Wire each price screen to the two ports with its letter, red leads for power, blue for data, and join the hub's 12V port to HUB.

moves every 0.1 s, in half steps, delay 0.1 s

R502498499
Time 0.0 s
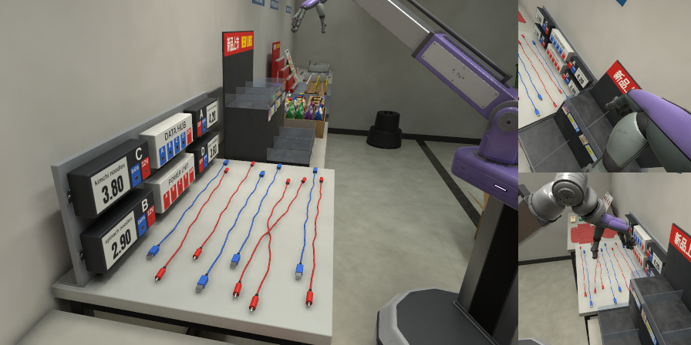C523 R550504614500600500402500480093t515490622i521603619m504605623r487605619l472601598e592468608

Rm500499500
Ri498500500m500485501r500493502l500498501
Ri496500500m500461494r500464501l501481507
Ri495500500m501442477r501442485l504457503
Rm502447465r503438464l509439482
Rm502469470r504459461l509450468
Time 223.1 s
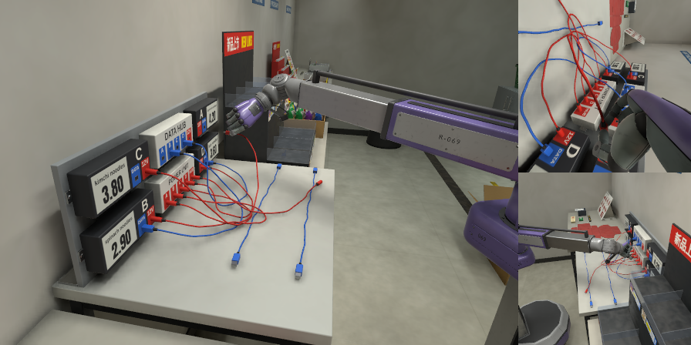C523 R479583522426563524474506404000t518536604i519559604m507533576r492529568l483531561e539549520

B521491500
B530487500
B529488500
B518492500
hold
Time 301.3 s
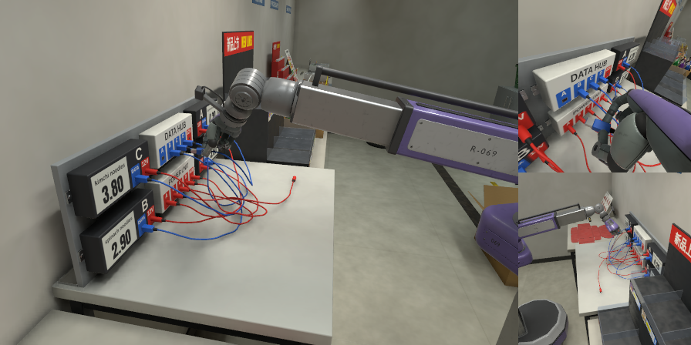C523 R466577455456590493496506600000t519535604i521559604m507533570r492529564l483531557e514537426

R437532517501538502500
R446534512503532500500
R465526507502522499500
R485512504500510500500t501508494i499491495
Rt501505496i498495497m500500499r499500498
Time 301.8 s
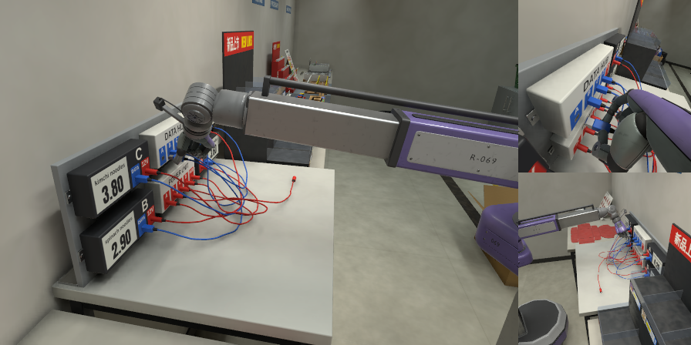C523 R452585459456590506523505597000t519535604i521559604m507533570r492529564l483531557e496543424

Rt501503497i498496498
hold
Ri501495498
hold
R503498500
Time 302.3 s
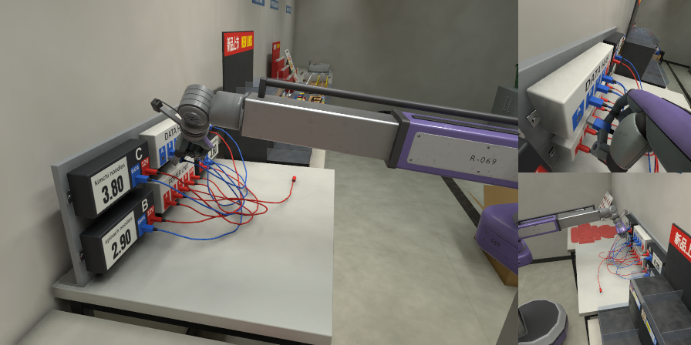C523 R453585459456590506523505597000t520535604i518561605m507533570r492528564l482531557e496543424

hold
hold
hold
hold
R497496502499496498500
R492496503498490494500
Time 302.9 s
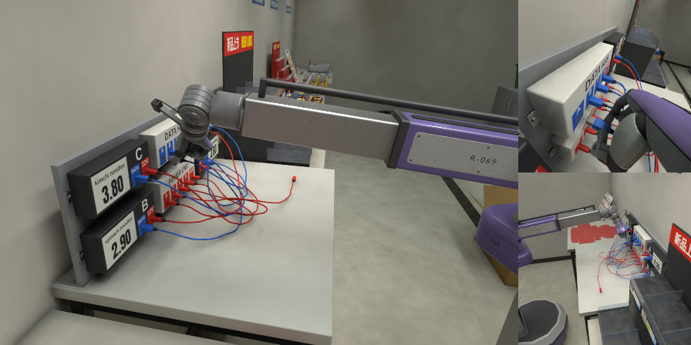C523 R452585459456590505522505597000t520535604i519561605m507533570r492528564l482531557e496543425

R489498506498488494500
R488498504496488495500t499503498i501494497
R490498503
R491498502
R491498502500500500500
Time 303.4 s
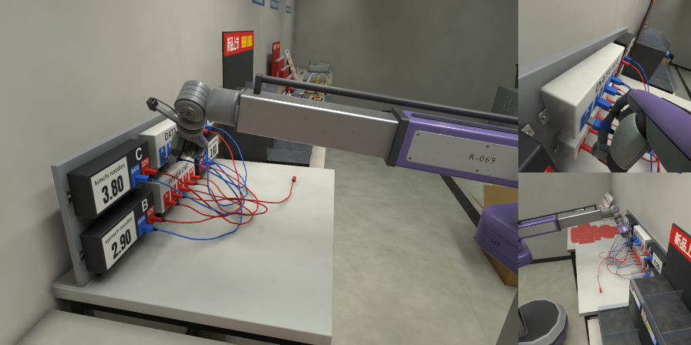C523 R449585459459591500515507599000t519535604i519560604m507533570r492528564l482531557e494542427

R492498503
R492498503
R491500502i501494497
Rt500505497i501493496
Rt500506496i502492495
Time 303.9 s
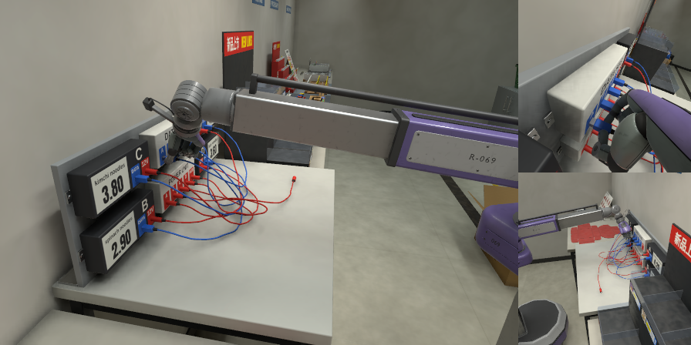C523 R447585460459591500515507599000t518535604i519560604m507533570r492528564l482531557e491542428

Rt500507496i502491495
Rt500508495i502490494
Rt501509495i502489494
R500498500t500505497i501494497r500500499
R503498500t501500500i501500500r500500499
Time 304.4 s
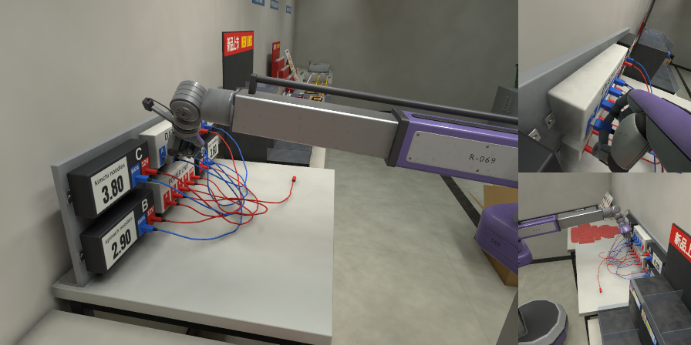C523 R447585460459591500515507599000t518535604i519560604m507533570r492528564l482531557e491542428

R506498501t500499500i500501500r499500500
R506498501r499500500
R506498501t500498500i500501500r500500499
R507498499t500498500r500500499
Rt500496501i499503500
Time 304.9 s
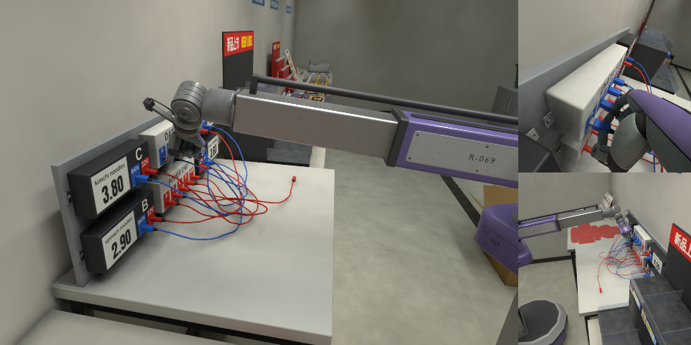C523 R448585460460591500515507599000t519533604i519562604m507533570r492528564l482530557e492542428

Rt500497499
Rt499499499m500500504r500500503l500500502
Rm500501506l500500504
Rr500500503
R503498500i500501501r500501502
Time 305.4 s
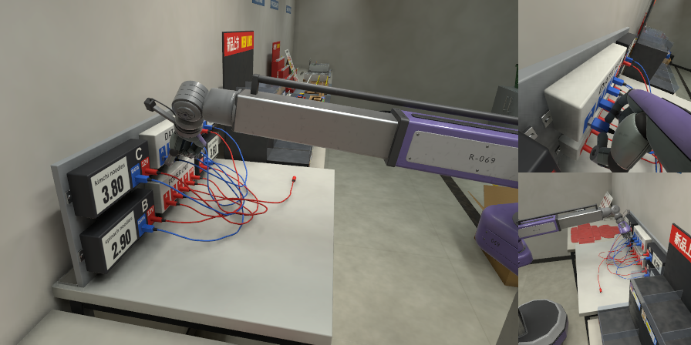C523 R448585460459591500515507599003t518531603i518565604m507533575r492528567l482530560e493542428

R513498500m500500501l500500502
R522500498t500501501i500499501m499503512r499503510l500502511
R522500498t500504501i500495500
Ri500495499
Rt500504500i501495499
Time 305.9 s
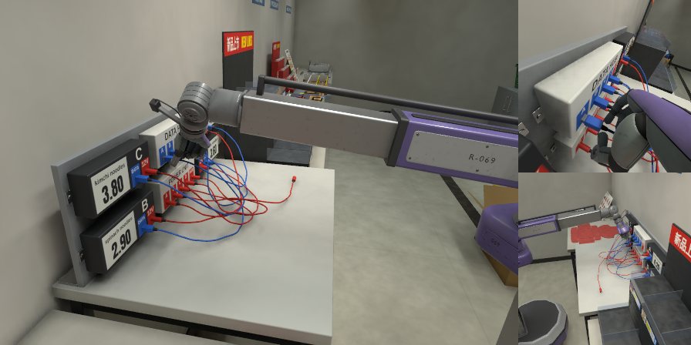C523 R451586459459591500515507599000t518534604i518562605m506536586r491531578l482532570e496542427

R503498500i501495499
Rt500502500i501495499
Rt500502500i501495499
Rt500503500i501495498
Ri500499499
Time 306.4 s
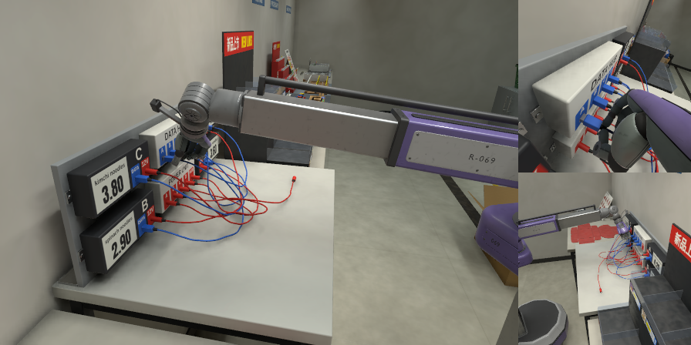C523 R452586459459591500515507599000t518537604i520555604m506536587r491532578l482532570e496542427

Rt500502498i500497498m500500499r500499499l501500500
R500498500t501506496i501493496m500499496r500499496l501500497
R499498498t501511493i502488492m501498496l502499496
R496496498t502514491i503486490m501498496r500499496
R492498499t502514491m500498496r500499496l502499496
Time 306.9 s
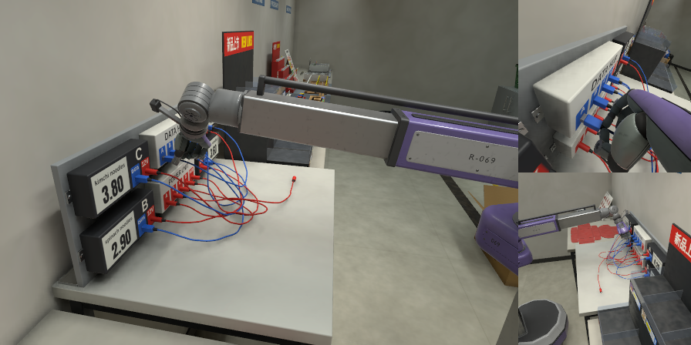C523 R451586459459591500515507599000t517538603i520553602m507535583r491531575l483531567e495542427

R486500501t502513493i502489492m500498496r500499496l501499496
R483500501t502514492i502488491m500499496r500499496
R480500501i503488491m500499496r500499496l501500496
R480502501t503514491i503487491m500499496r500499496
R480502501m500499496r500499496l501500497
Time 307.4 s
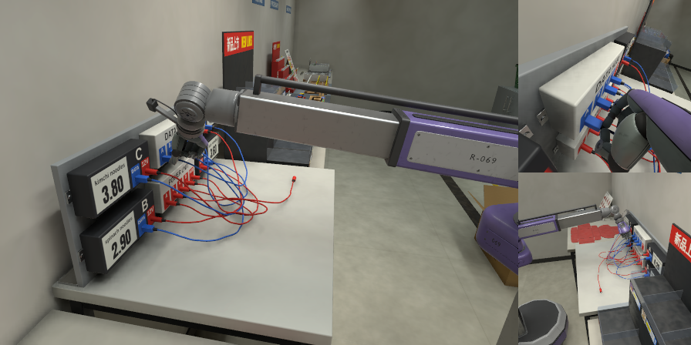C523 R450585460459591500516507599000t517539603i520553602m507533577r492529570l484530561e493542427

Rm500499496r500499496l500500498
R480504501m500499496r500500496l500500498
Rm500500496r500500496
hold
R482504499m500501498r500500497l501501499
R492502499
R503500500m500500499l500501500
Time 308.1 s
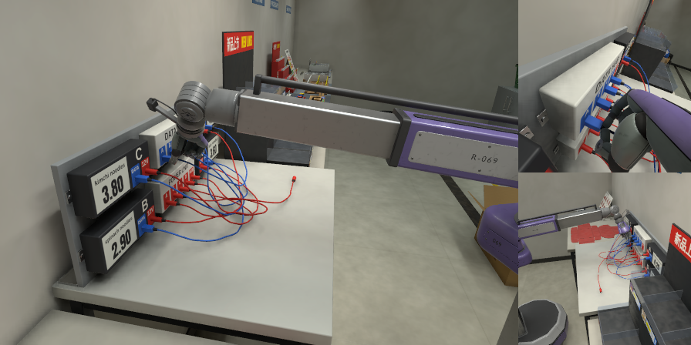C523 R450585460459591500516507599000t517539603i520553602m507532571r492528565l483531557e493542427

R510498500t502509494i502493494m500500503r500500501l500500502
R513498500t501500499i500503500m500499507r500501506l500500505
Rt499492501i498511502m499503514l500501512
R510496500t499491502i498513503r499503511l500500508
R506496501t499491502i498511503m500503508
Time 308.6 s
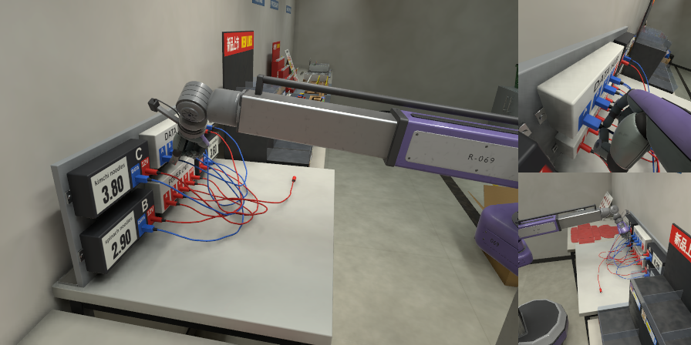C523 R451585459459591500515507599000t518537604i519556602m507532577r492529570l483531561e495542427

R504492499t500499500i500501501r500501503l500500502
R509470495501494494500t500499499i500501500m500501503r500500502l499501505
R522448493500486490500r500500501
R543446496499478483500
R560458508498474478500
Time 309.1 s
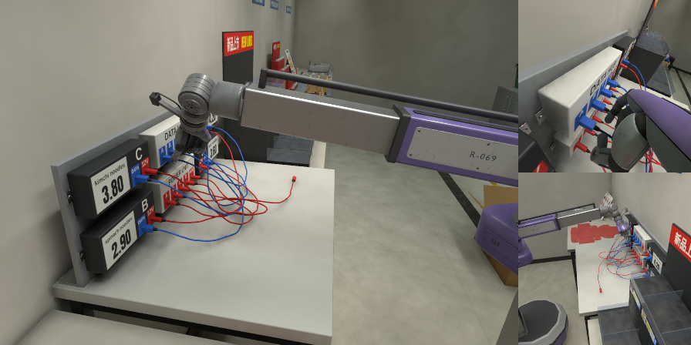C523 R454579458464593498509506599006t517530604i518566605m506536587r491531578l482532570e499534428

R565478527500470474500
R563492544503470475500
R561500551503470475500
R559502552504470476500
R559502552504470476500
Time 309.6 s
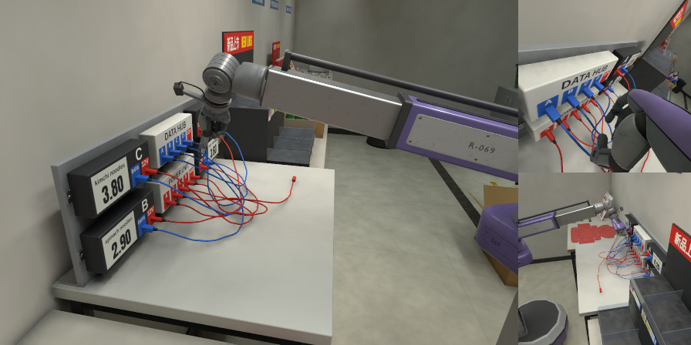C523 R470575467486599492485505599007t517529604i518566605m506536587r491531578l482532570e510530439

R559504552507470477500
R560506550509470475500
R558510551510470477500
R558514551510470477500
R556516548511470478500
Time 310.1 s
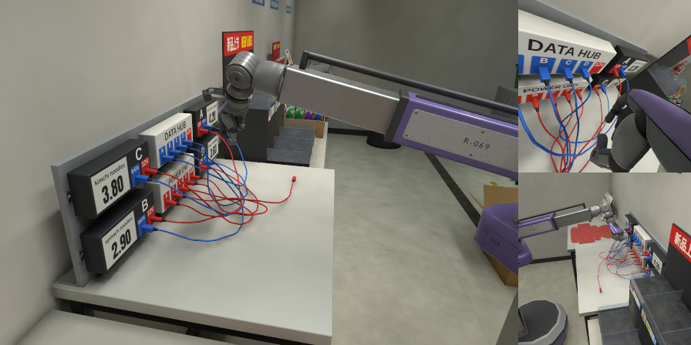C523 R486578480508600498460505591007t517529604i518566605m506536587r491531578l482532570e521532450

R556520548514470479500
R554526546515470480500
R554532546517470479500
R552534543517472479500
R552536543516472482500
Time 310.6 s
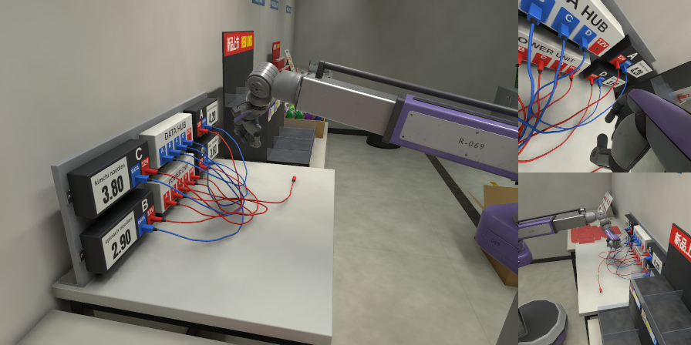C523 R500584493525596515438504578007t517529604i518566605m506536587r491531578l482532570e532539456

R550538544518470484500
R550538544520470484500
R552540543520470484500
R551540541520470487500
R552542543521470488500
